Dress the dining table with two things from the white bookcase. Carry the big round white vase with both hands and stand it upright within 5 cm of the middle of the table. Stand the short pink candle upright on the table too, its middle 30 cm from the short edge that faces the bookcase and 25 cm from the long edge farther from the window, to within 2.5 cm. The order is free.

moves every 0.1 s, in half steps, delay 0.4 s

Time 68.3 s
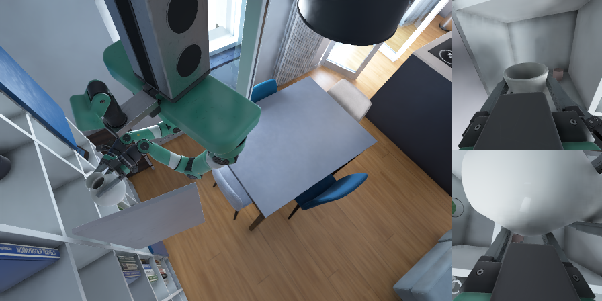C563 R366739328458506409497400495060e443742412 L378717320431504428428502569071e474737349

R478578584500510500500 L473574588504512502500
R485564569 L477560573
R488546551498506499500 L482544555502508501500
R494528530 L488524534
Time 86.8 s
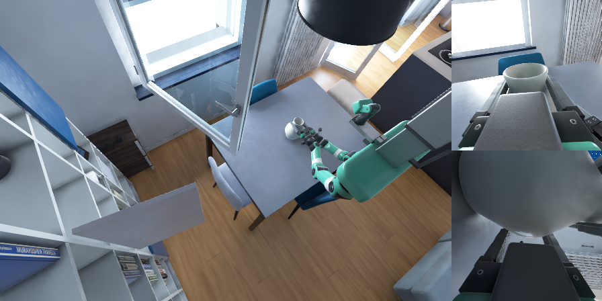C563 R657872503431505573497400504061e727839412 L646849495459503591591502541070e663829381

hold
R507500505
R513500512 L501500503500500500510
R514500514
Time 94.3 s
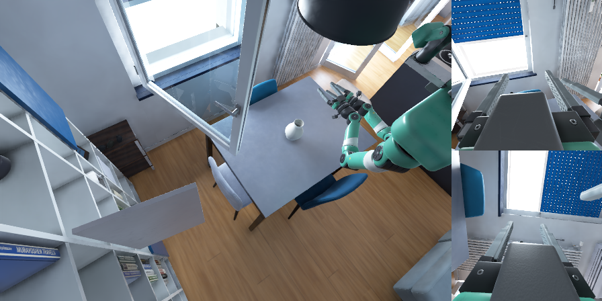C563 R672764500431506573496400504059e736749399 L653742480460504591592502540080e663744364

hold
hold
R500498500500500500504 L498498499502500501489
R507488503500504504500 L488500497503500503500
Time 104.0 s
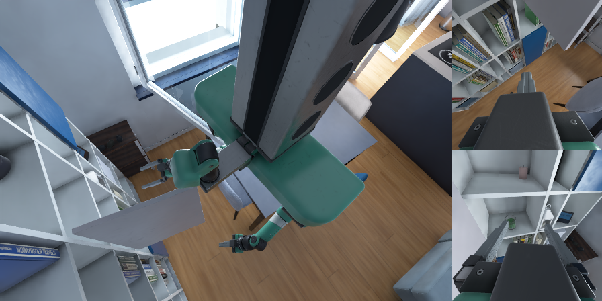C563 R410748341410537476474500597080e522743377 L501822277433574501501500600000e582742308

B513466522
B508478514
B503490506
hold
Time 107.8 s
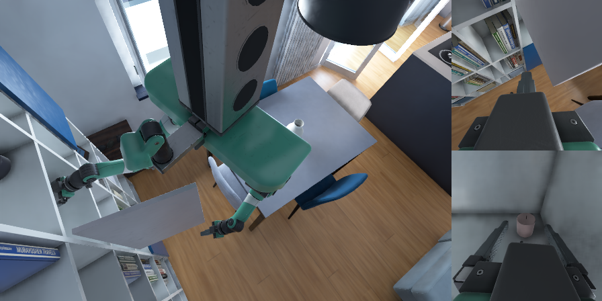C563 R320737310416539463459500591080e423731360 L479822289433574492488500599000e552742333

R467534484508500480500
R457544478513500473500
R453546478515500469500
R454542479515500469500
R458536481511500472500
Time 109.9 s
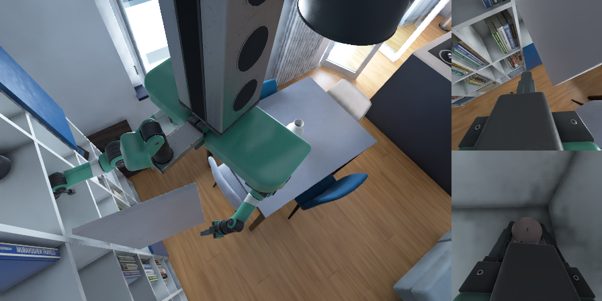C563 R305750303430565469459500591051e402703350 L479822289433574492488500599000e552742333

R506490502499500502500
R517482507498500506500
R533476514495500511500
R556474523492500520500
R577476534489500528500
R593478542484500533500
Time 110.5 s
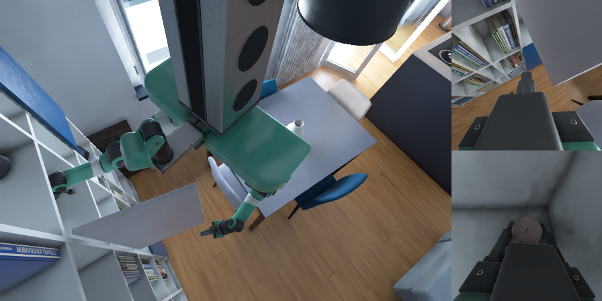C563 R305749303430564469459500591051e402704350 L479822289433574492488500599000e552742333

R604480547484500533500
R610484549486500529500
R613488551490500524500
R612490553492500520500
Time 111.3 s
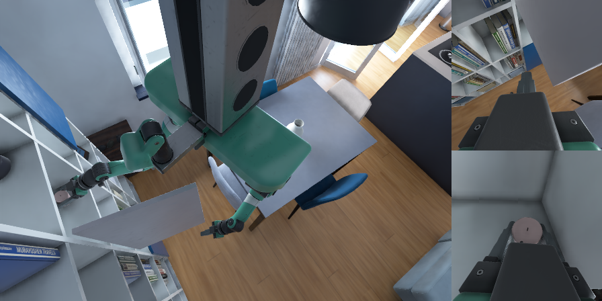C563 R332744314416541463459500591051e431737364 L479822289433574492488500599000e552742333

R609504562498504504500
R600516578500512500500
R588532597502520494500
R574550615502526490500
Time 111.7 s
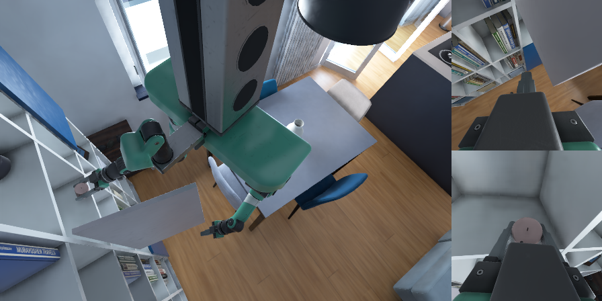C563 R350743322414534462459500591051e449745373 L479822289433574492488500599000e552742333

R561564626503532486500
R549576634505534483500
R539584637505536478500
R531592636504536474500
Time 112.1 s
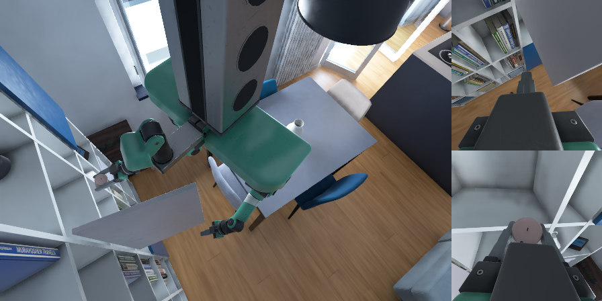C563 R366746335412534468465500594051e467746383 L479822289433574492488500599000e552742333

R527596634505536472500
R523598633502534473500
R521600634502534475500
R520600631501534477500
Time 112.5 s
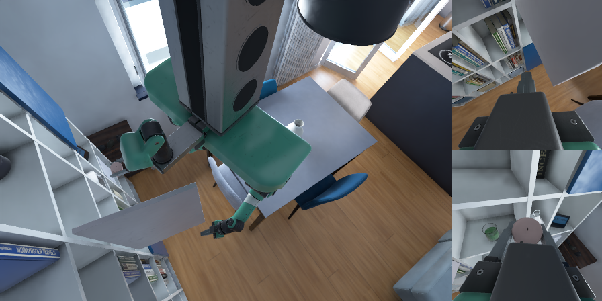C563 R374757356411543484483501598051e481744390 L479822289433574492488500599000e552742333

R517600628500532478500
R514586609501528483500
R510568586499522487500
R506542554
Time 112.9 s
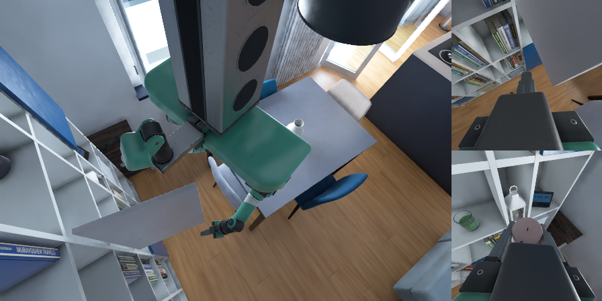C563 R377773377417556500501501600051e488742386 L479822289433574492488500599000e552742333

R503522529500508496500
hold
hold
hold
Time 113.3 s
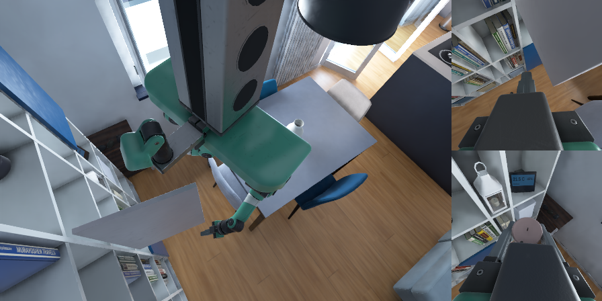C563 R380786393423563512515500599051e487742378 L479822289433574492488500599000e552742333

hold
L495500513500506500500
L489500528500514500500
L478498549500524500500
L468498567500530500500
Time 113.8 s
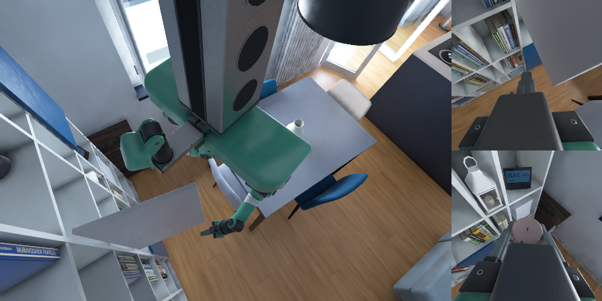C563 R380788396425564513518500598051e486743377 L479822289433574492488500599000e552742333

L453496578500534500500
L439492585500536500500
L420484590501534503500
L400474591502530505500
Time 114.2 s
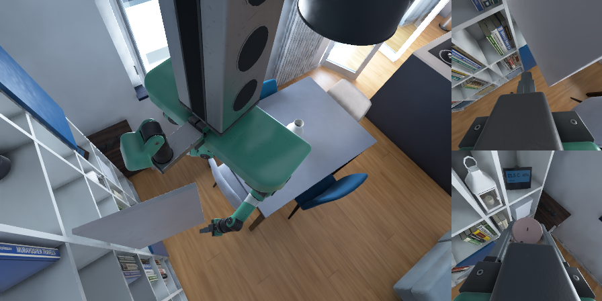C563 R380788396425564513518500598051e486743377 L477822294433574497495500600000e553742332

L385464585501524507500
L376456577503518508500
L370446564503510510500
L368438552503504510500
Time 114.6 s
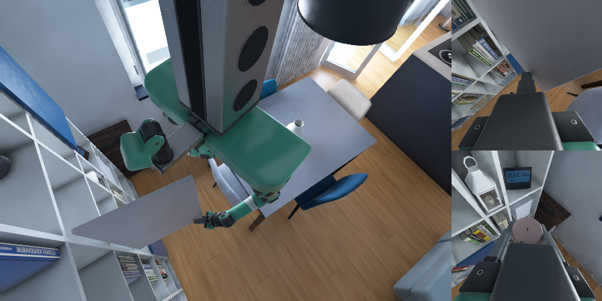C563 R380788396425564513518500598051e486743377 L467821307433574509514500599000e556743324

L370430538504498512500
L370422527504492512500
L374414513503488514500
L376408503503486514500
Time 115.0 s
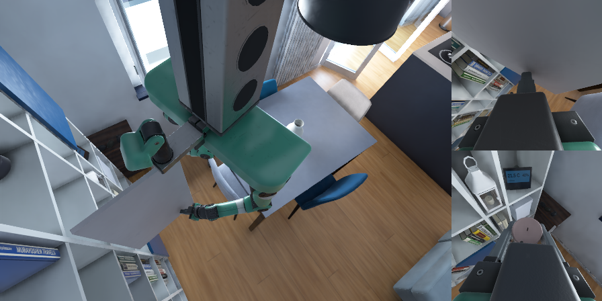C563 R380788396425564514518500598051e486743377 L448814318432571516523500597000e547746315

L380402492502484516500
L383398485502484516500
L389394480503484519500
L395388476502486520500
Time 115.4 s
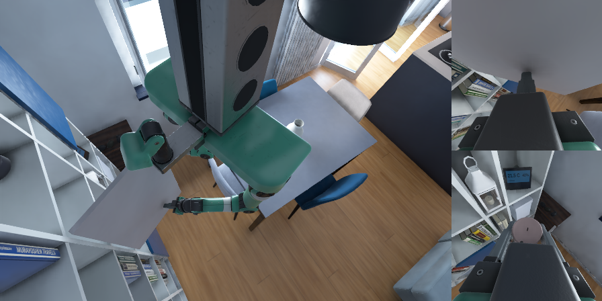C563 R380788396424564513518500598051e486743377 L427802323427566514519500598000e534746313

L401382472502486520500
L409380469502486522500
L417382466501486520500
L426388465501488520500
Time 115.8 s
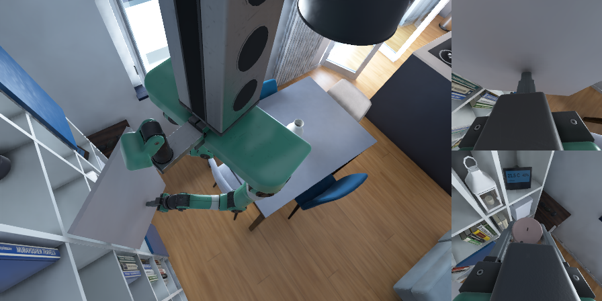C563 R380788396424564513518500598051e486743377 L409786321420560509511500599000e521745314

L435400465499488517500
L443414466500490515500
L452428470499492513500
L459440474500492511500
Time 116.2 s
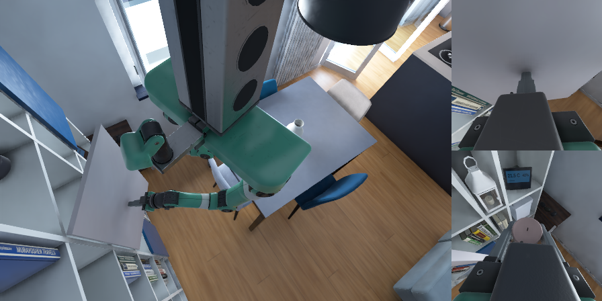C563 R380788396424564513518500598051e486743377 L395768316414550503503500600000e510742313

L466452477499494508500
L473462482500494506500
L480472485
L487480490500498504500
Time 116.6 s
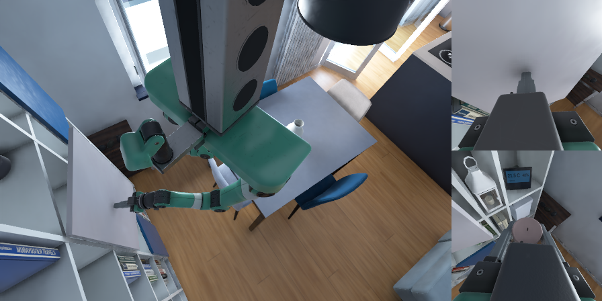C563 R380788396425564513518500598051e486743377 L386754311410543498498500600000e502738313

L490484492
L490486492501498503500
L490486492499498502500
L490486492499498502500
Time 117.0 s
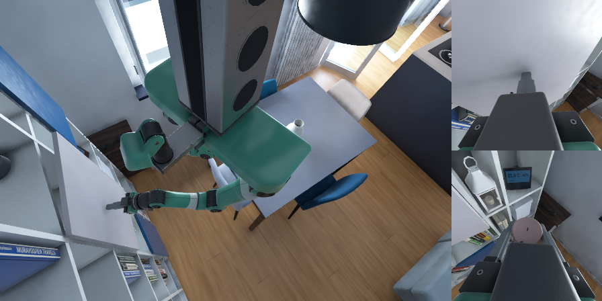C563 R380788396425564513518500598051e486743377 L381748308408540496495500600000e498736312

L492486493499498502500
L492488493499498502500
L496492494
L497494497
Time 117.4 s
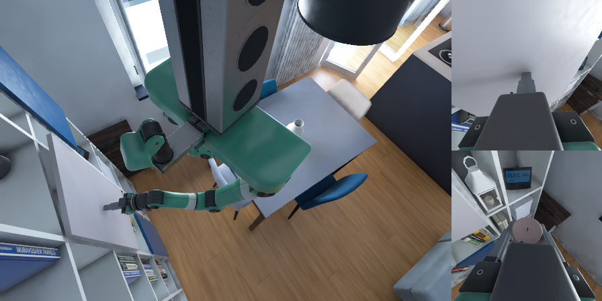C563 R380788396425564513518500598051e486743377 L380746307408539495494500600000e496735312

L506498502
L516502509
L532510517
L547518517500498500500
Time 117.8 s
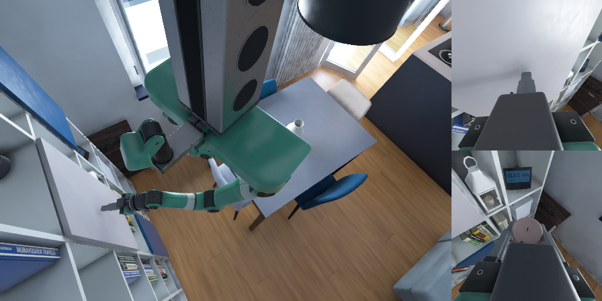C563 R380788396425564513518500598051e486743377 L379744305408538494493500600000e495734311

L559538498502494496500
L567556469501490492500
L571576436501486487500
L577588413501482483500
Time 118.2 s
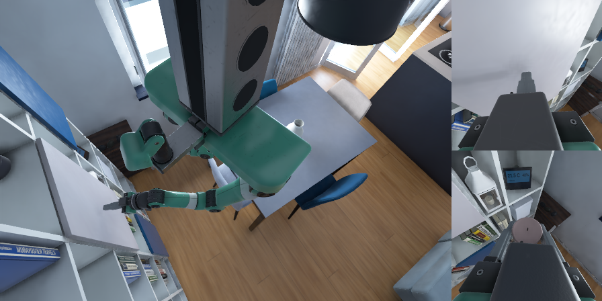C563 R380788396425564513518500598051e486743377 L382744307408538494493500600000e497735312

L583598402501480481500
L590598401503478482500
L598600404504478480500
L604598409504478480500
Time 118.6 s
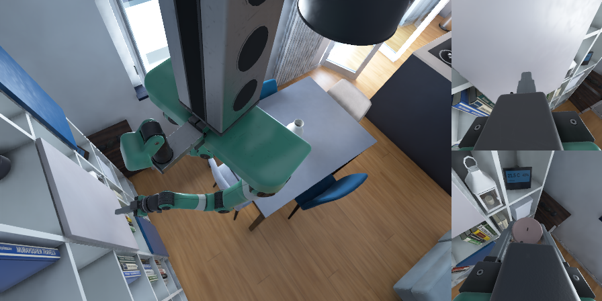C563 R380788396425564513518500598051e486743377 L392753302410542489488500599000e506740312

L610596416504478480500
L616594422506476481500
L622592429506476479500
L628592436508476480500
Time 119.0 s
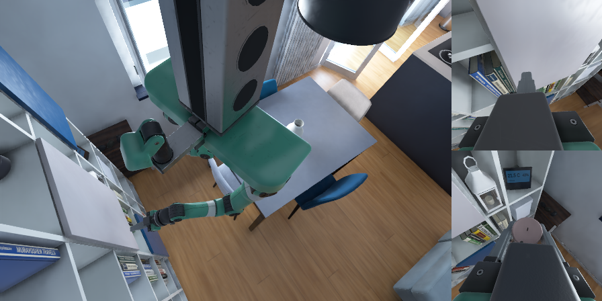C563 R380788396425564513518500598051e486743377 L406769286416551480477500597000e516744310

L635590445508476480500
L637586455510474480500
L640582464510474480500
L639576473510476480500
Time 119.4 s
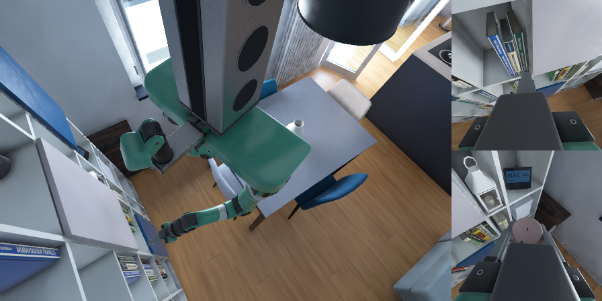C563 R380788396425564513518500598051e486743377 L425784273426561472465500594000e527746310

L618564481509480482500
L591548490508484486500
L554528494
hold
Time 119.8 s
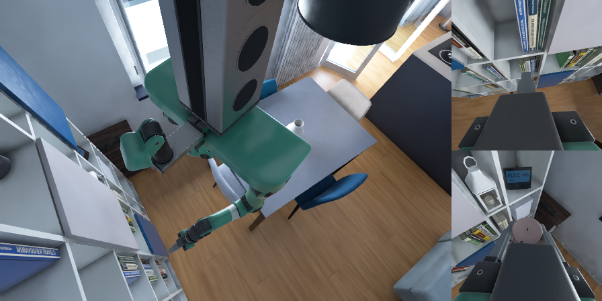C563 R380788396425564513518500598051e486743377 L446797266437570466453500588000e538746314

hold
hold
hold
B500501499
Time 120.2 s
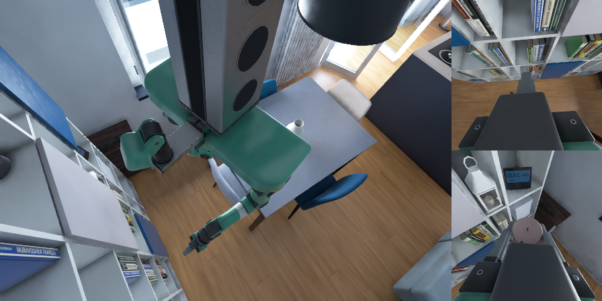C563 R380788396425564513518500598051e486743377 L461805264444575465446500584000e545746318

L500500500 B498505496
B496512489
B493521480
B491530472
B489538465
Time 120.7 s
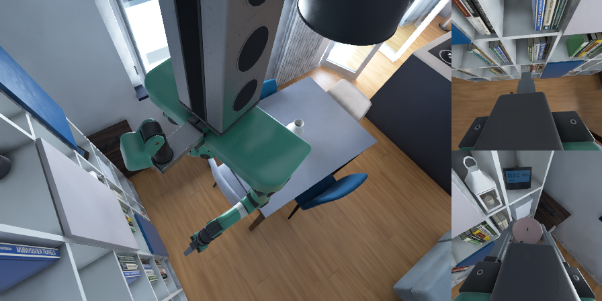C563 R380788396425564514518500598051e486743377 L461805264445575464446500584000e545746319

B487545458
B485551452
B483556446
B482561442
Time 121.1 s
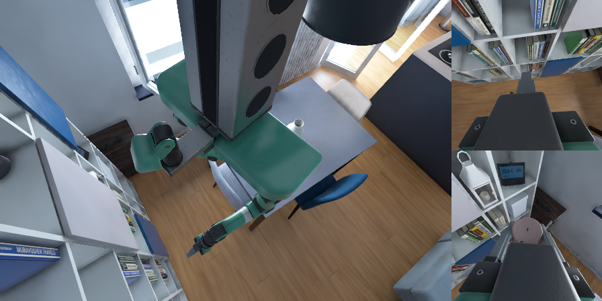C563 R393788399426564518524500597051e496743374 L465805262443575468451500587000e551746313

B482565439
B481568437
L500500500 B481569436
B481568436
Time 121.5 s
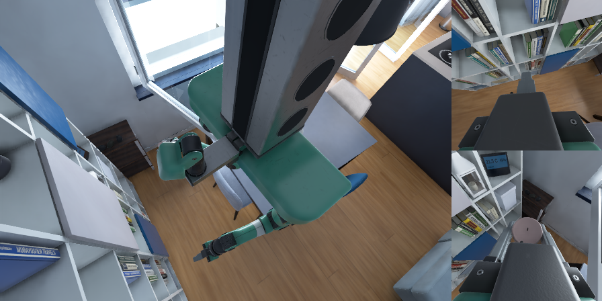C563 R422788403429564529538500592051e519743364 L474805257439575477465500594000e565746296

B482567437
B482565439
B483561442
B484556446
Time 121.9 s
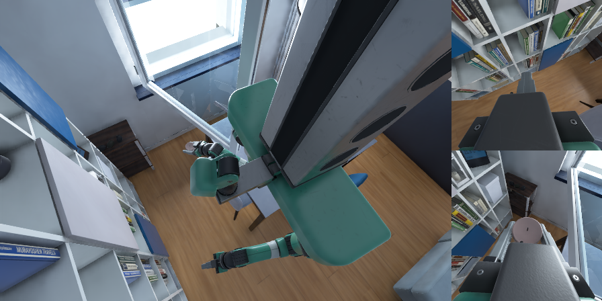C563 R461788402436564542555500584051e548743346 L484805249435576489483500599000e581746270

B485551451
B486545458
B488537465
B491529472
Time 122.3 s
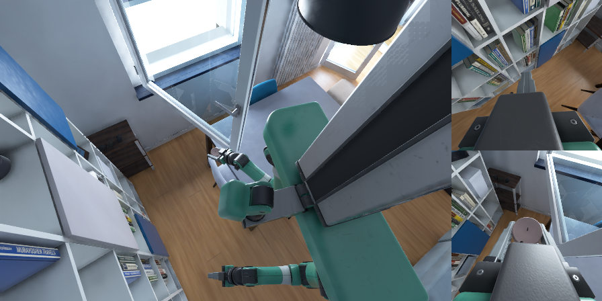C563 R496788394444564553569500573051e572743323 L491805240434576500501500600000e590746242

B494521479
B496513488
B497504494
B493495489
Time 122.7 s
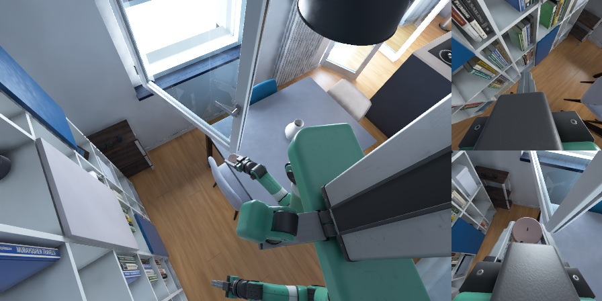C563 R518788386451564559577500564051e586743304 L495805233435575508513500599000e594746222

B484486474
B473480457
B463474444
B457471435
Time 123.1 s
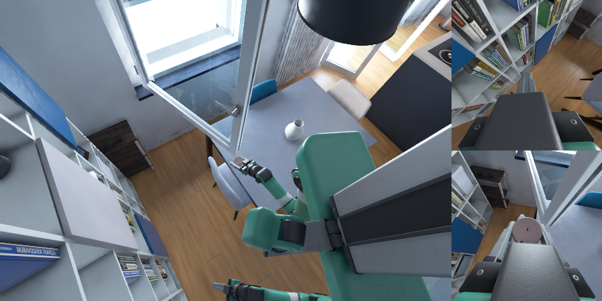C563 R525788383453564561579500561051e591743298 L496805231435575511516500599000e595746215

B454469430
B454469430
B458471435
B464475443
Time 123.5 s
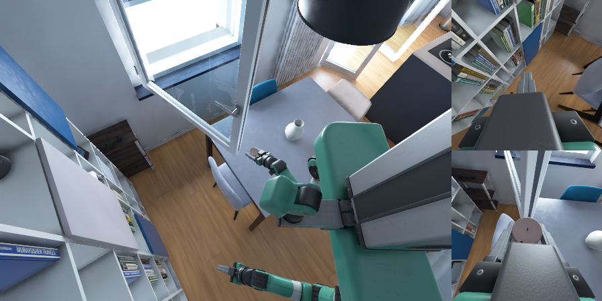C563 R552788400462564566587500550051e604743305 L504805253437575519529500596000e599746223

B472480456
B482487472
B493494488
hold
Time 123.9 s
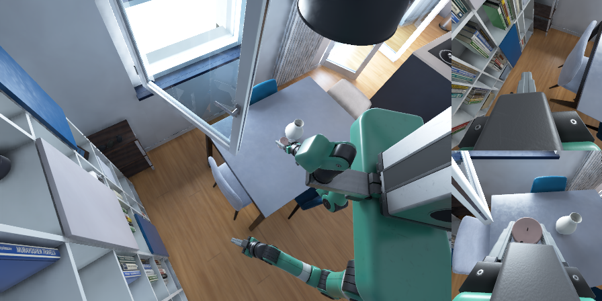C563 R598788417476564573595500532051e629743314 L521805283442576531548500588000e608746234

hold
hold
hold
hold
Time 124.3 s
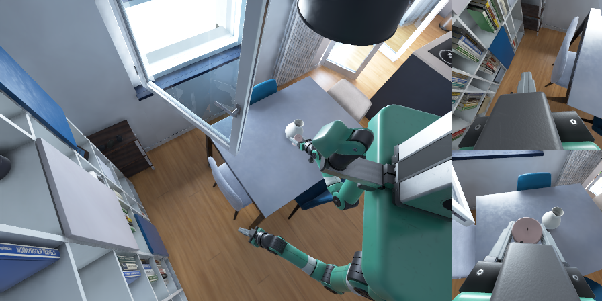C563 R615788420481564574597500525051e642743316 L528805292445575535554500584000e613746238

R500500500
R500506500 L500506500
R500514500e500516500 L500516500e500516500
R500528500e500530500 L500528500e500530500
R500540500e500546500 L500542500e500546500
R500554500e500552500 L500554500e500552500
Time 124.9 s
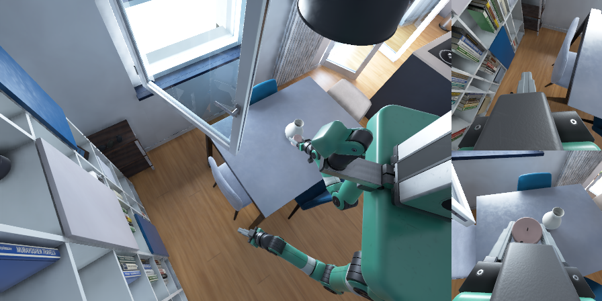C563 R614788420481564574597500525051e641743316 L528805292445575535554500584000e612746238

R500566500e500556500 L500566500e497556501
R500568500e500556500 L500568500e497556501
R500562500e500556500 L500564500e497556501
R500558500e500556500 L500558500e500556500
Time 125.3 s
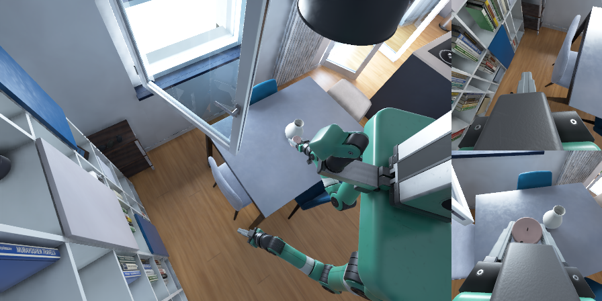C563 R614793420481564574597500525051e641746316 L528810292445575535554500584000e612749238

R500554500e500556500 L500554500e500556500
R500554500e500556500 L500554500e500556500
R500552500e500556500 L500554500e500556500
R500554500e500556500 L500556500e500556500
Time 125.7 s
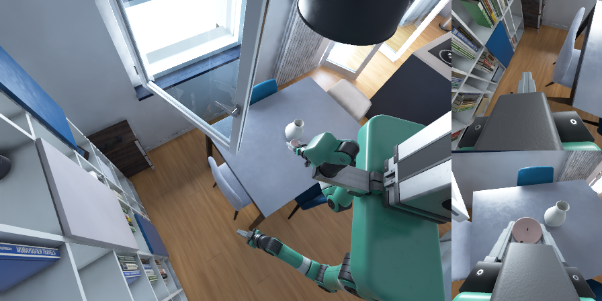C563 R614803420481564574597500525051e641755316 L528821292445575535554500584000e612758238

R500556500e500556500 L500556500e500556500
R500556500e500556500 L500554500e500556500
R500556500e500556500 L500554500e500556500
R500554500e500556500 L500554500e500556500
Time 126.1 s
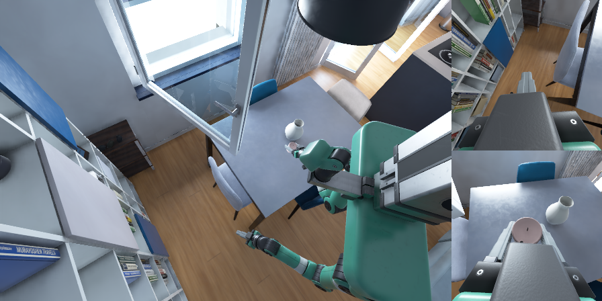C563 R614812420481564574597500525051e641764316 L528829292445575535554500584000e612767238

R500554500e500556500 L500556500e500556500
R500554500e500556500 L500556500e500556500
R500554500e500556500 L500556500e500556500
R500554500e500556500 L500556500e500556500
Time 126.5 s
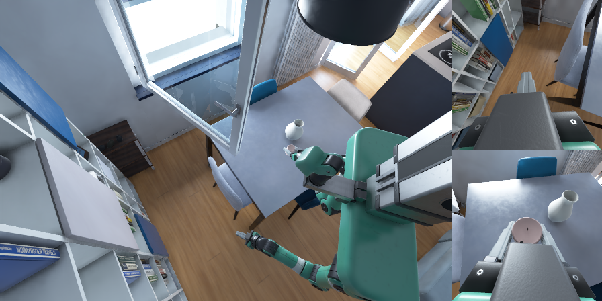C563 R614821420481564574597500525051e641773316 L528838292445575535554500584000e612776238

R500556500e500556500 L500556500e500556500
R500552500e500556500 L500552500e500556500
R500546500e501556498 L500544500e503556499
R500532500e501544498 L500532500e503544499
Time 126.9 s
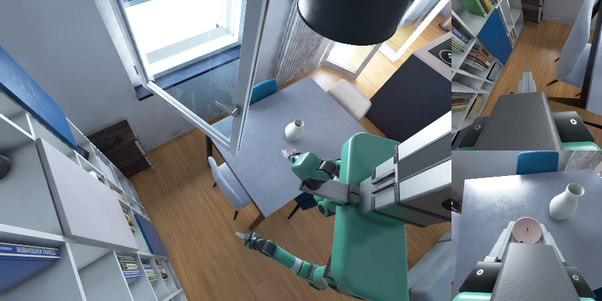C563 R614830420481564574597500525051e641782316 L528847292445575535554500584000e612785238

hold
hold
hold
hold
